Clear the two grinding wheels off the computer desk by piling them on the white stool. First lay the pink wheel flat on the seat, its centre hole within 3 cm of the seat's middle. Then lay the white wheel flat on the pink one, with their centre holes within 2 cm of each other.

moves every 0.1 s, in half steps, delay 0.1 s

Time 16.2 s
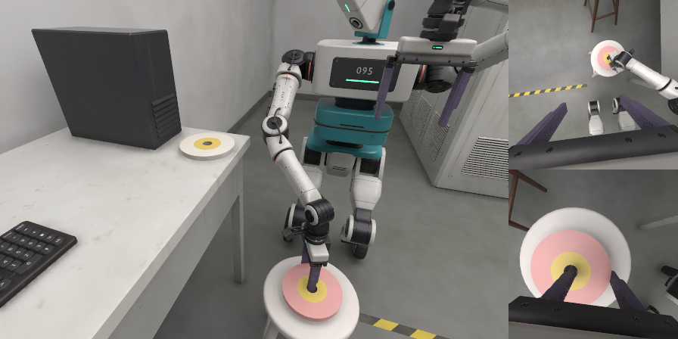C531 R542676385500600500493500600078e514577447 L589549400500600500404500528128e661495415

R502514497
R500508496
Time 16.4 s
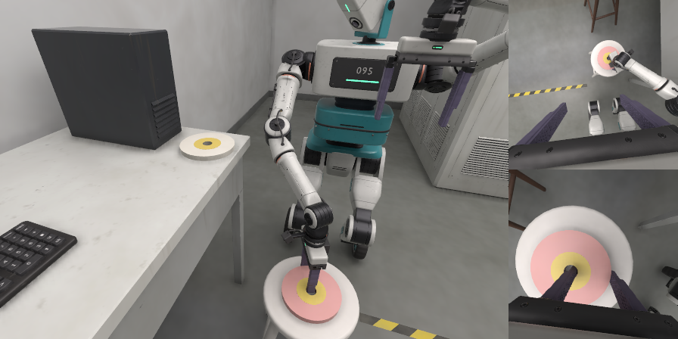C531 R542679385500600500493500600078e516578448 L589549400500600500404500528128e661495415

hold
hold
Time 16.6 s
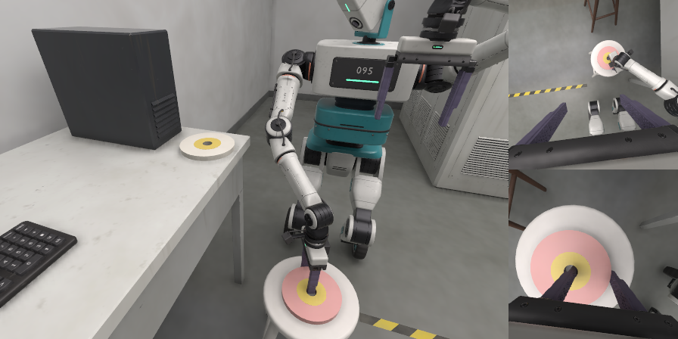C531 R542679385500600500493500600078e517578448 L589549400500600500404500528128e661495415

R498508499500500500512
hold
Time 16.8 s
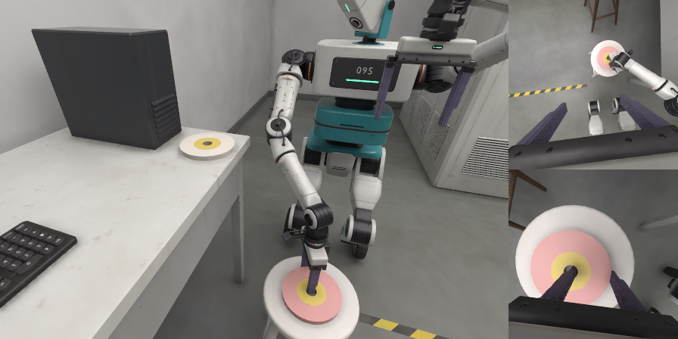C531 R542679385500600500493500600078e517578448 L589549400500600500404500528128e661495415

hold
hold
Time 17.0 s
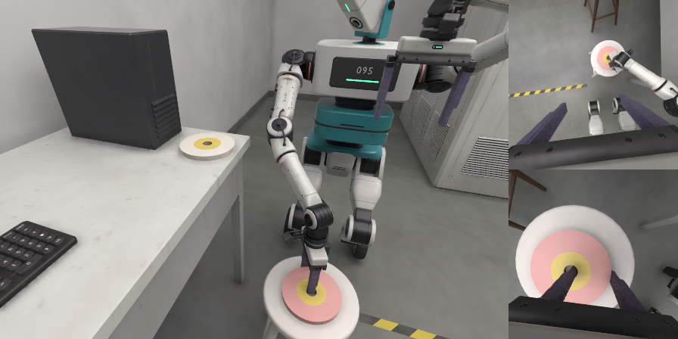C531 R542679385500600500493500600078e518578447 L589549400500600500404500528128e661495414

hold
hold
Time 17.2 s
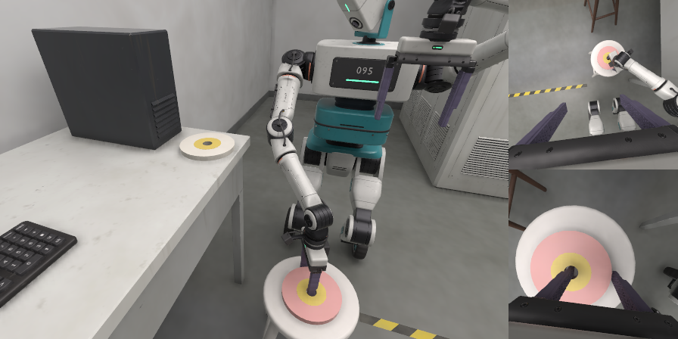C531 R542680385500600500493500600090e518578447 L589549400500600500404500528128e661495414

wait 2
R501488503
R501470503
